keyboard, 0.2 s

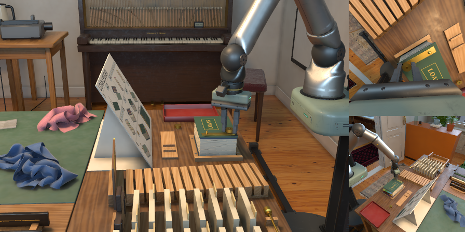R 174 476 1153, 0 100 0, -92 0 40, 24. Base. Camera 575, 0 35 94, 100 -1 0

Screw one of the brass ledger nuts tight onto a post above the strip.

> w1 z15
